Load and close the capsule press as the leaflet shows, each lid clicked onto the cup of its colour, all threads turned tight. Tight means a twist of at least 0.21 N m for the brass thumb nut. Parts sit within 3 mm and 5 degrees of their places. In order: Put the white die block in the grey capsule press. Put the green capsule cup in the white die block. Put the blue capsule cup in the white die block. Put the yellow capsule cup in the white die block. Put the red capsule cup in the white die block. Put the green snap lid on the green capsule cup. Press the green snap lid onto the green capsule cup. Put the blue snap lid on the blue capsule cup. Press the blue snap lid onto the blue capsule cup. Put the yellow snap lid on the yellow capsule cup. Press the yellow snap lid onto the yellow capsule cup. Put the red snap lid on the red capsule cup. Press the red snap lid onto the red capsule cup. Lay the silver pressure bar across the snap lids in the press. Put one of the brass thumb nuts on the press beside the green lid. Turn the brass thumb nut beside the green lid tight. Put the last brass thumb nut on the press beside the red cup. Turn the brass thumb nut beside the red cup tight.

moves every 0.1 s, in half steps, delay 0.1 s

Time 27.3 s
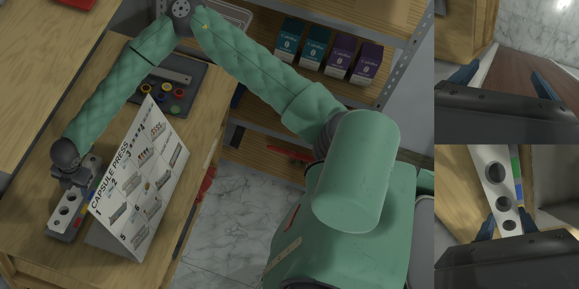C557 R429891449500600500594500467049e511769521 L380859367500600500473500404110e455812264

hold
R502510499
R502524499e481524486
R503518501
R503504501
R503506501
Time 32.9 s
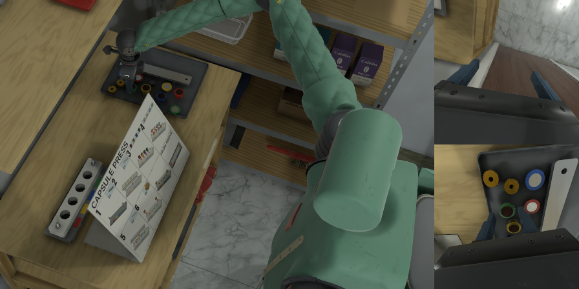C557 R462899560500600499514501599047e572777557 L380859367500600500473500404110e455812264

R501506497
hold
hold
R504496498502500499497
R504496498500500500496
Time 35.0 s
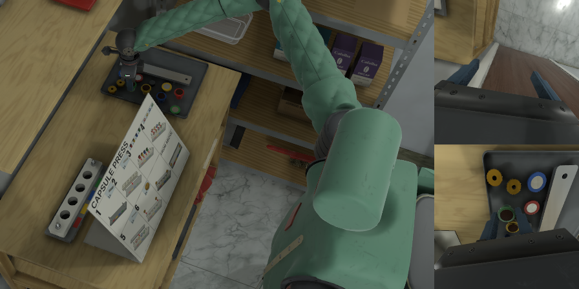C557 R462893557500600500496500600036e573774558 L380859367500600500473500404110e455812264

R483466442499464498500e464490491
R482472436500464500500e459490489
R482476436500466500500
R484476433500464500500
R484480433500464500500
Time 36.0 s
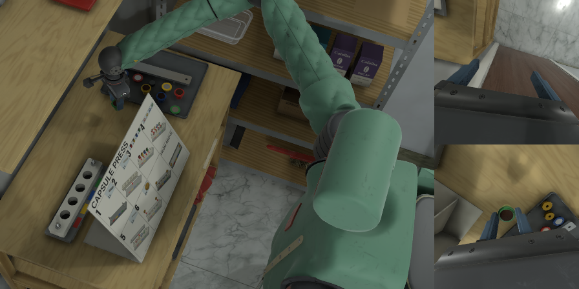C557 R452883524500600500437500577036e561769554 L380859367500600500473500404110e454813264

R483486431500464500500
R484490433500466500500
R484490433500466500500
R482490430500464500500e439498473
R483490431500464500500
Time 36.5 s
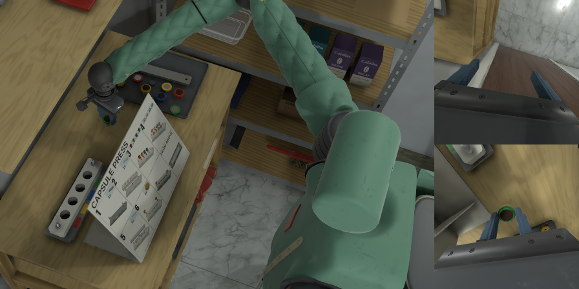C557 R447880506500600500415500552036e551768550 L380859367500600500473500404110e454813264

R480492430500464500500
R483496431500466500500
R483496431498466501500
R483498431498466501500
R481498432500464500500e438508465
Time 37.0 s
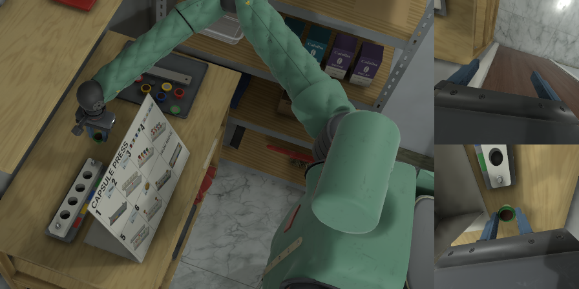C557 R442880488500600500402500521036e540768544 L380859367500600500473500404110e454813264

R481500432500464500500e434506460
R484502433500464500500e438504460
R487504443500464500500e450516467
R487498453500466500500e455514469
R492502464500466500500
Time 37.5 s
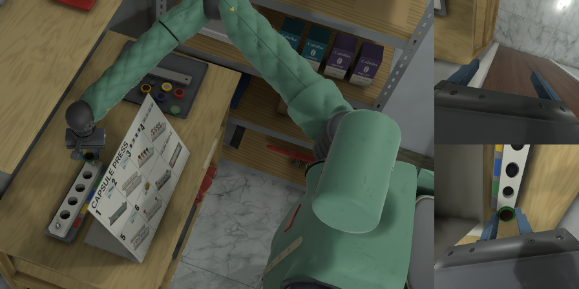C557 R437880471500600500401500486036e528768536 L379859367500600500473500404110e455812264

R495500476501468502500
R499498487501480502500
hold
hold
hold
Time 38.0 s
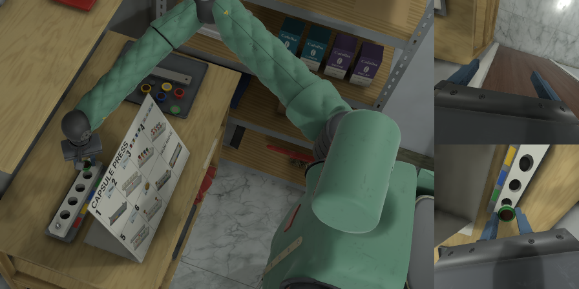C557 R436881466500600500405500468036e526768535 L380859367500600500473500404110e455812264

hold
hold
R501498502
R502498504
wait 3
R503522497
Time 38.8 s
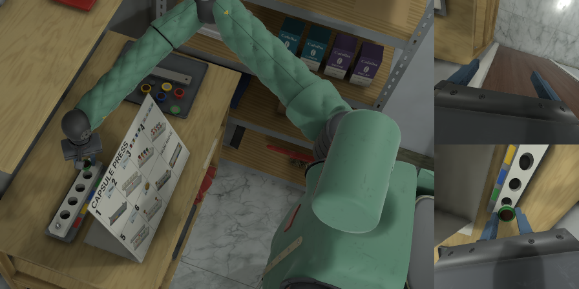C557 R435881467500600500405500468036e526768535 L380859367500600500473500404110e455812264

R502548495
R503556497
R504548498
R502532499
R504522498e481518484
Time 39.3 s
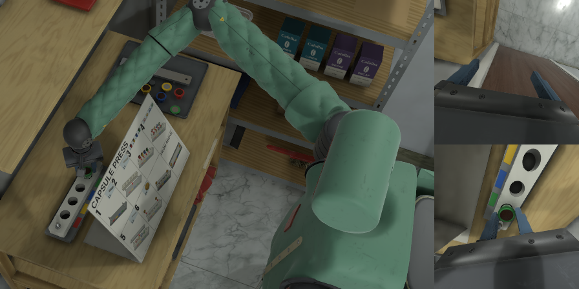C557 R436895466500600500405500468036e524776533 L379859367500600500473500404110e455812264

R502510499
R502506499500498500508
hold
R502500499
hold
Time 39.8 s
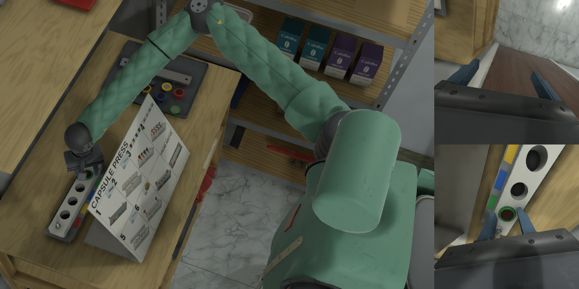C557 R436896466500600500406500467044e523776532 L380859367500600500473500404110e455812264

hold
hold
R502480499500502500503
R502460506
R499450530
R500456558
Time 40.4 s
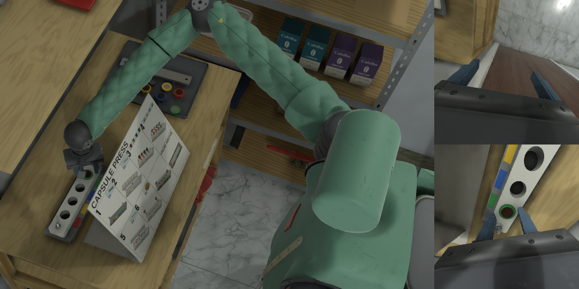C557 R435891467500600500405500468047e526773535 L379859367500600500473500404110e455812264

R500470584
R503484596e528502521
R509492602e532506521
R514494604500502500500e536508524
R522496601e538510523
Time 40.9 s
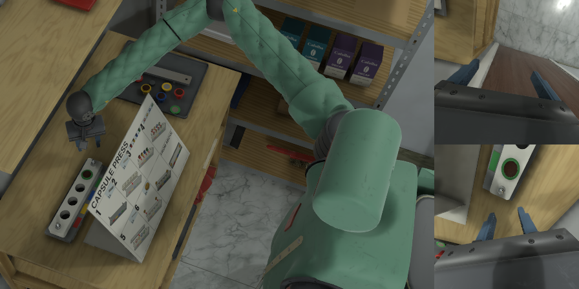C557 R436886492500600500405500468047e539771543 L380859367500600500473500404110e455812264

R529494598e538508523
R539498594e542510524
R544498592e544510523
R554500590e548510523
R559500582e550508523
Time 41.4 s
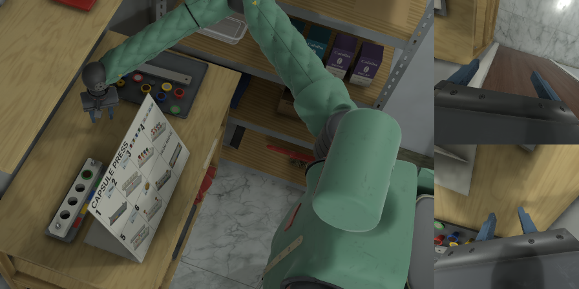C557 R447886521500600500405500468047e556771552 L380859367500600500473500404110e455812264

R569502578502502499500e557508522
R574502571e558508521
R580504563e560508521
R584504558e564508519
R589506554500502500500e567508516
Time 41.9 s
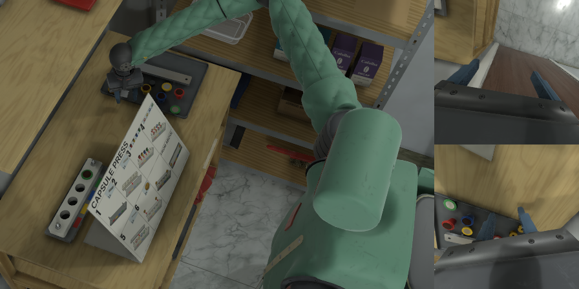C557 R467888541500600500405500469047e578772559 L380859367500600500473500404110e455812264

R591506547e566506514
R580506537
R569504526
R551504518
R534502510e520520501 Le494502517
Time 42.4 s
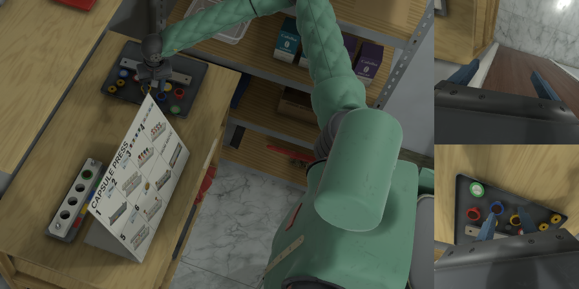C557 R486890551500600500405500470047e598773562 L380859367500600500474500404110e455812264

R519498503
hold
hold
R501496497
hold
hold
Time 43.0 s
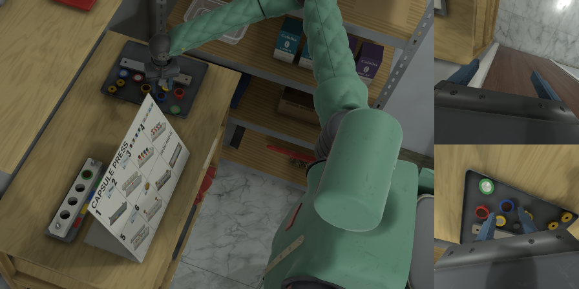C557 R489891552500600500405500470047e601775562 L380859367500600500473500404110e454812264

hold
R502494495
hold
R501496497
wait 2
R501520497
R501542497
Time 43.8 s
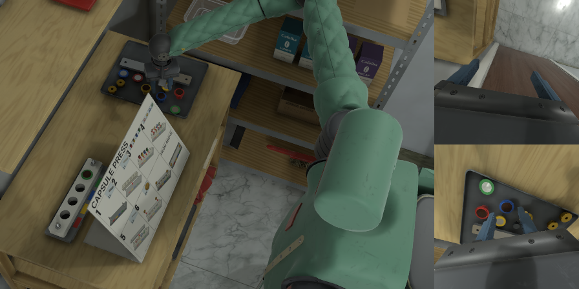C557 R489891552500600500405500470047e600776562 L380859367500600500473500404110e455812264

R502540499
R502526499
R503514497
R503506497
R501500497
